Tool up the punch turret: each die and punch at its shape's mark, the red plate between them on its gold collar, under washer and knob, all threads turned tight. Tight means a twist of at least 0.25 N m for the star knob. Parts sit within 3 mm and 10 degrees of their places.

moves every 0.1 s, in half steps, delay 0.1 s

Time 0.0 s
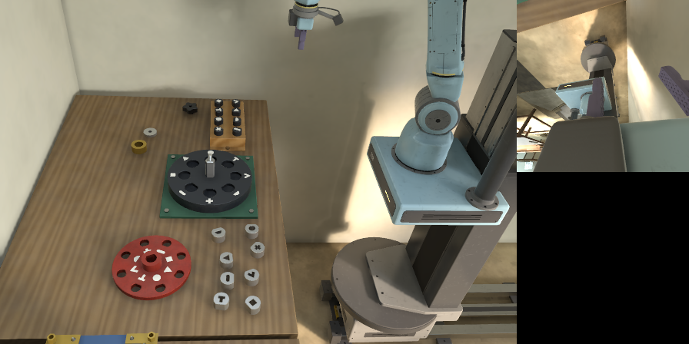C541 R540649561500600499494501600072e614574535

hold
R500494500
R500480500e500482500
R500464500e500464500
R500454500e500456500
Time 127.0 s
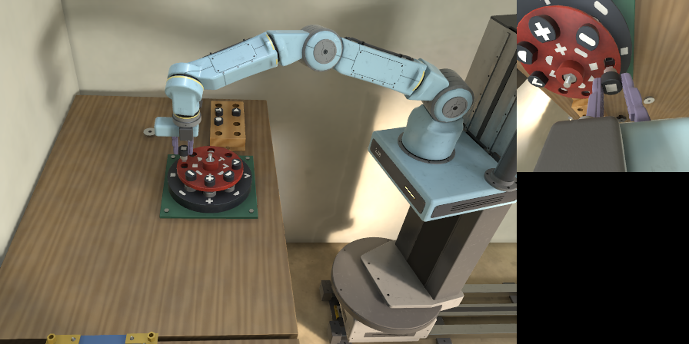C541 R468691486500600500400500495024e544625510

R500508500
hold
hold
R500498500500498500500
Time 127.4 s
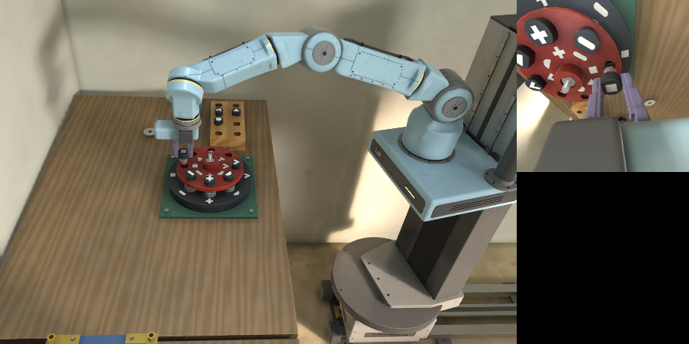C541 R468693486500600499400500495024e544625510

hold
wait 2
R500502502
R500506502
R500514502500502500500
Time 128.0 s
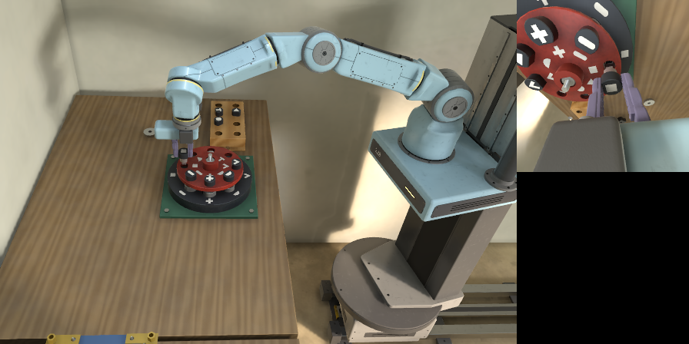C541 R468693486500600500400500494024e544626510

R500524500
R500530500
R500530500
R500520500
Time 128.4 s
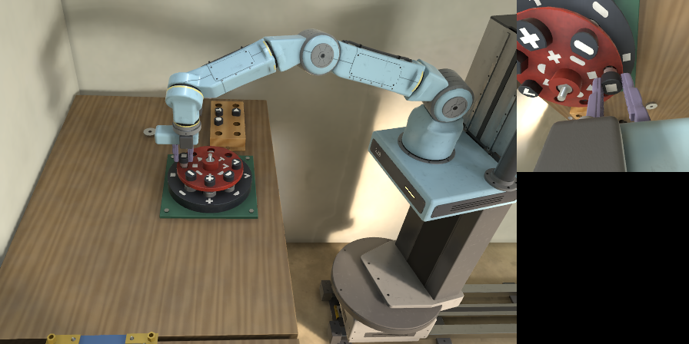C541 R468698486501600500400501495025e543628510

R500512500
R500506500
hold
hold
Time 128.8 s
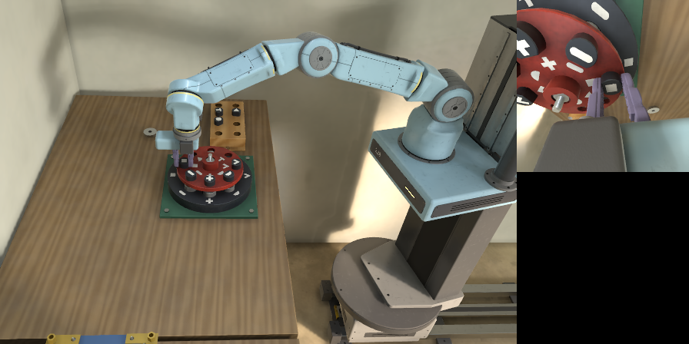C541 R468701486501600500400501495024e543629511

R500500500500500500510
R500500500500500500506
hold
hold
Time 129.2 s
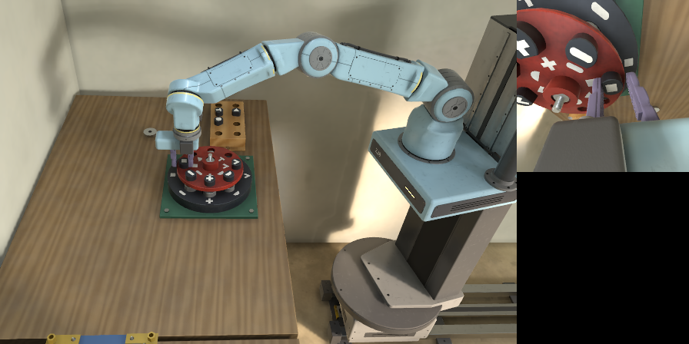C541 R468701486501600500400501495031e543629511

R500498500
R502488500e500494508
R504476502
R507464516500506500500
R509458530500512500503
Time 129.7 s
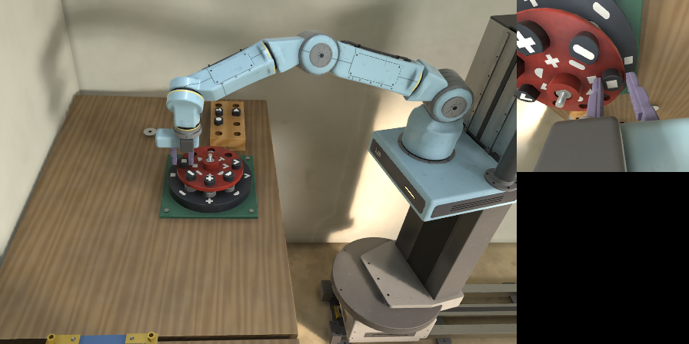C541 R468697487501600500400500496031e544625513

R518470561500524500500
R527486591500536500500
R532496611500544500500
R534500617500548500500
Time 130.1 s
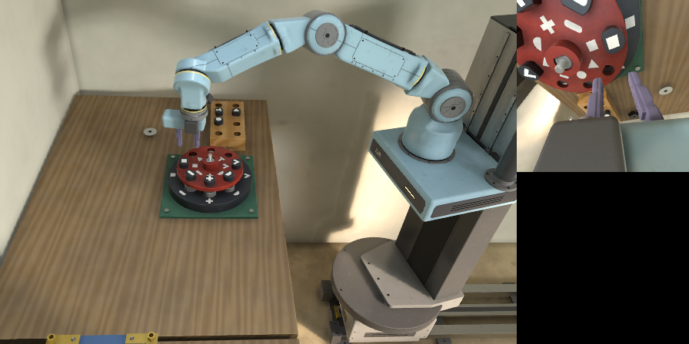C541 R473692502500600500401500517034e548613524

R534502619500550500500
R534502619500548500500
R534510617500548500500
R532518611500546500500
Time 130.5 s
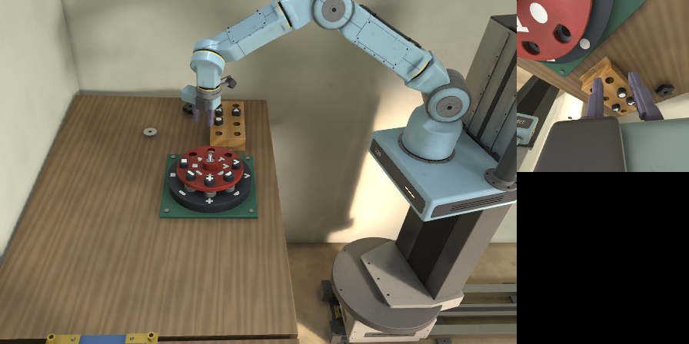C541 R480693528500600500414500552034e554605538

R527528593500538498500
R520534569500528498500
R511534538500516500500
R504528514
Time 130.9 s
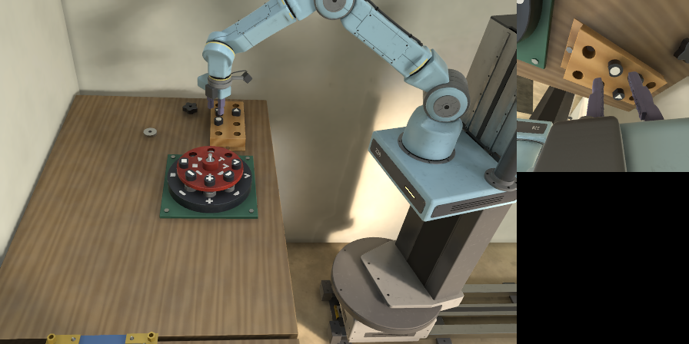C541 R485699546501600499431501572034e555606545

R502518502
R500510502
hold
hold
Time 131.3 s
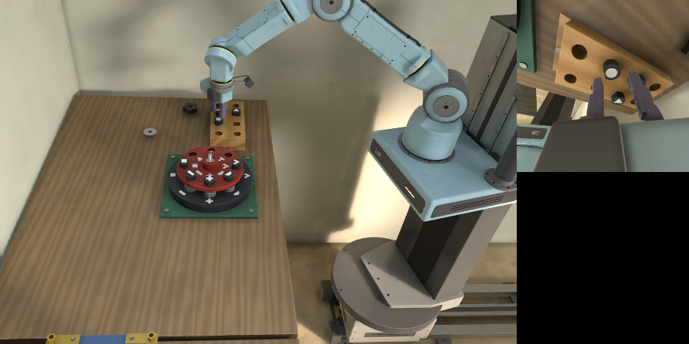C541 R486703547500600499432501573034e554607546

hold
R502502500
R502506500500498500500
R502514500
R502522500
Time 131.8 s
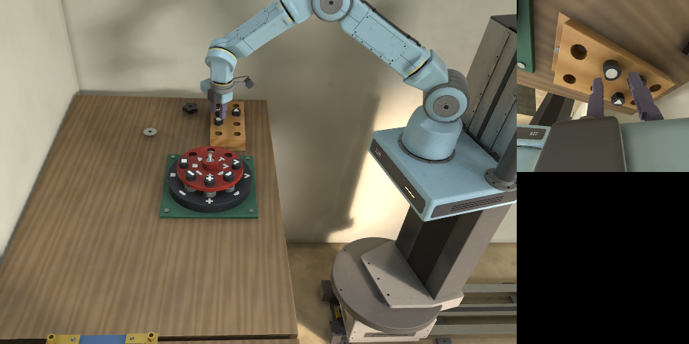C541 R486704547500600499431501572034e554608546

R500528502
R500526502
R498518502
R498508500500500500466
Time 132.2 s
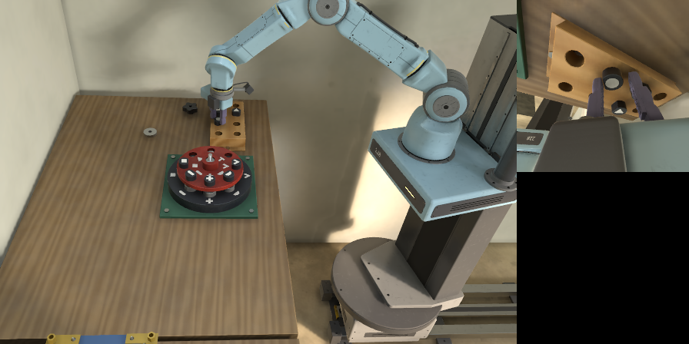C541 R486709548501600499431501572034e552611546

R498504500
R500502500
hold
hold
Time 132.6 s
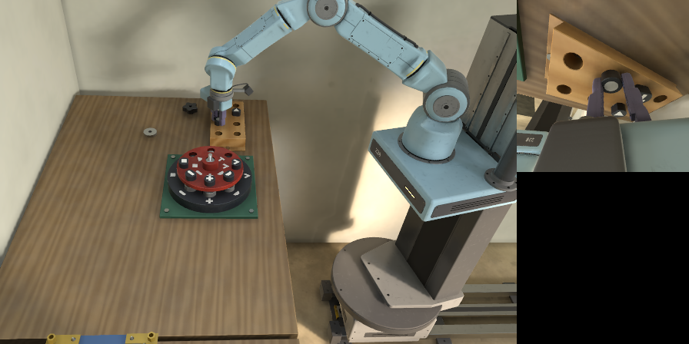C541 R486710548500600499431501572025e552611546

hold
R500498500
R500490500
R500474500
R500444494500502500500
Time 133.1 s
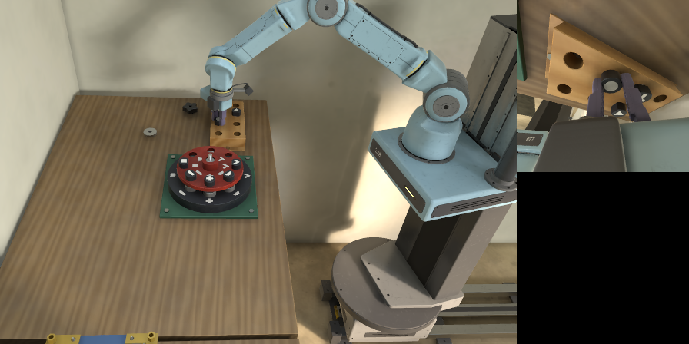C541 R486708548501600499431501572025e553610546

R497418482500508500500
R494416450500522500500
R491434418502536500500
R488462390502546500500
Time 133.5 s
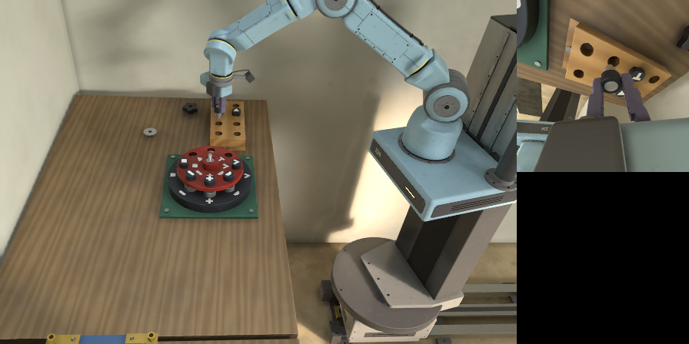C541 R485692540500600499440501580025e557601538

R488484376500554500500
R488498372500556500500
R488500378500552500500
R491504404500542500500
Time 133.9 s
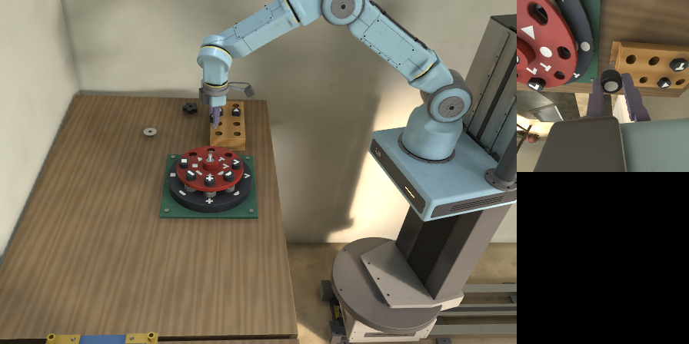C541 R482689514501600499476501597025e555602520

R492506434500530502500
R495512466500516500500
R500514488500506500500
R500514498
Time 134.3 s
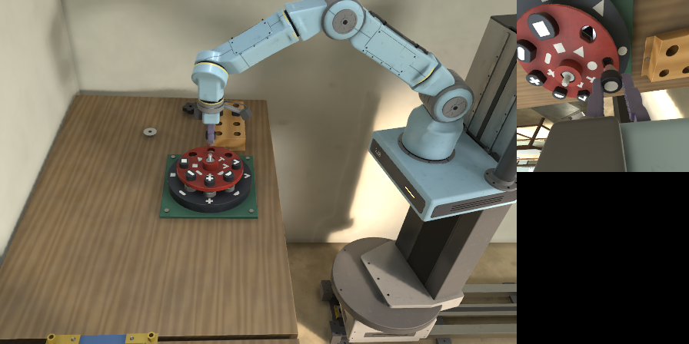C541 R481691501501600499494501600025e554605513

R500506500
R500502500
hold
hold
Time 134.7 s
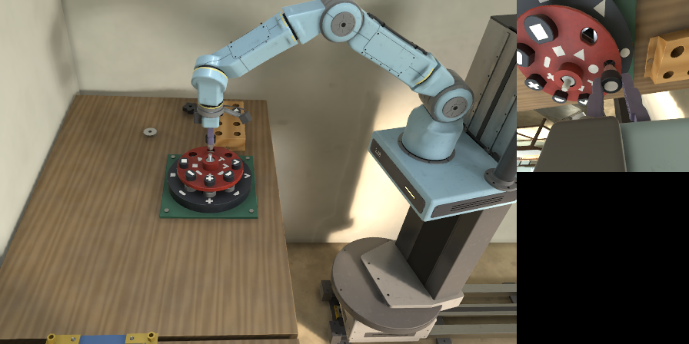C541 R481693501500600499495501600025e554605513

hold
R500502500e498502508
R502506500
R502514502
R502522500
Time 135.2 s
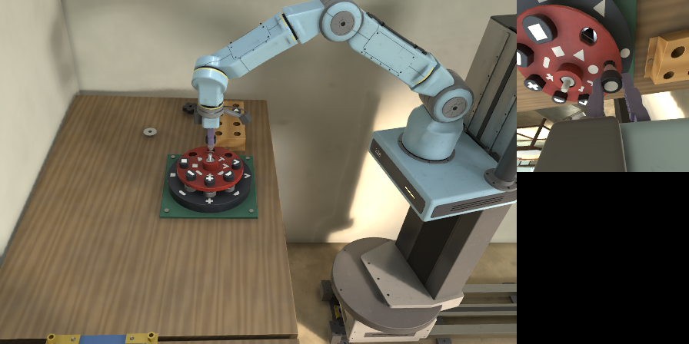C541 R481694501500600499495501600025e553606514

R500528500
R500528500
R500522500
R500514500
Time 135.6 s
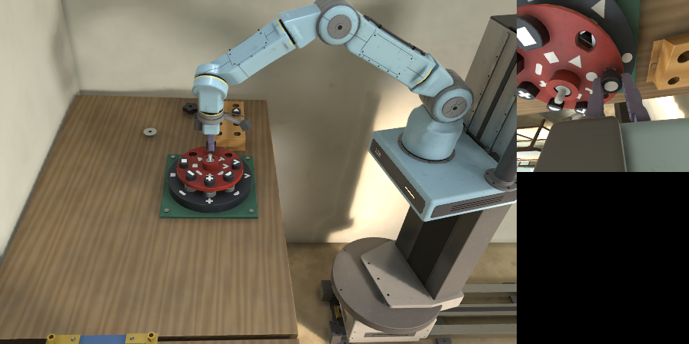C541 R481700501500600499495501600025e551609514

hold
hold
hold
R500502500500500500510
R500502500500500500506
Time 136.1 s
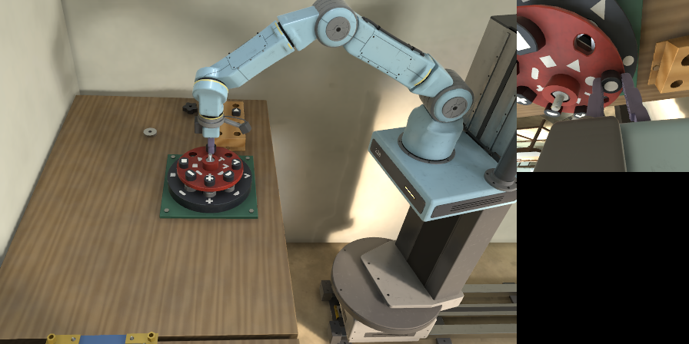C541 R481701501500600499495501600025e551609514

hold
hold
R500494500
R500482498
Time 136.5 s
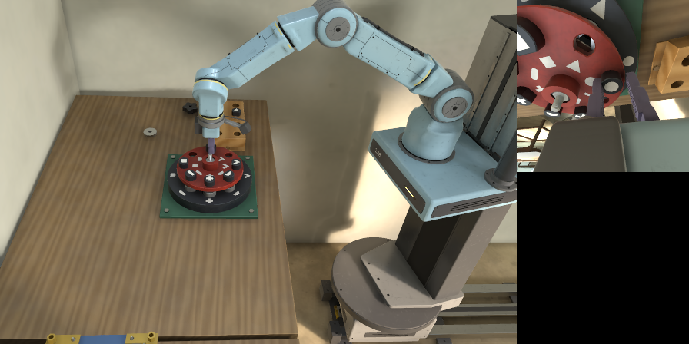C541 R481701501500600499495501600031e551609514

R500468504500506500500
R501458518500514500500
R498462546500528500503
R497480578500548500500
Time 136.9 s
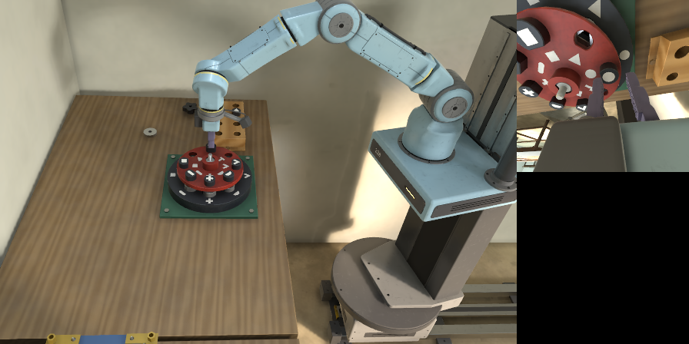C541 R482694504500600499502501600031e554605516

R497494602500566500500
R498498614500576500500
R498500620500578500500
R496502622500580500500
